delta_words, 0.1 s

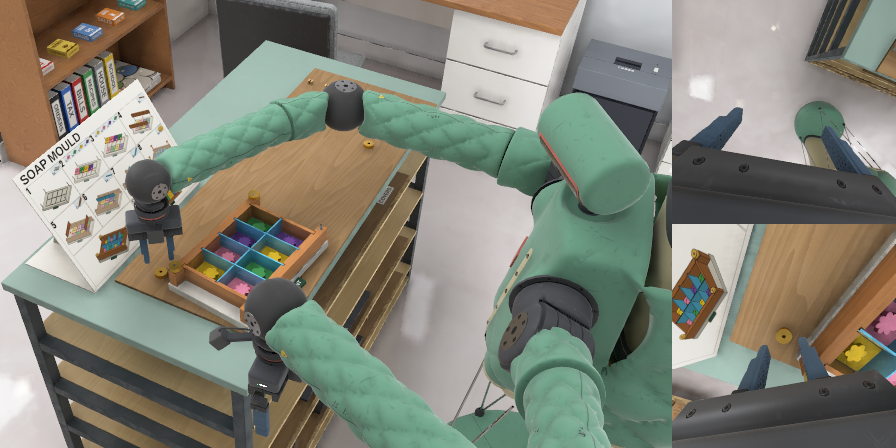R -327 1216 1184, -1 100 0, 97 1 24, 40. L -43 1026 700, 0 100 0, 32 0 95, 110. Base. Camera 1289, 3 68 73, 100 -5 0

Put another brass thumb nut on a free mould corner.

R down 6 near 2 L right 0 tipaway 0 B500500500
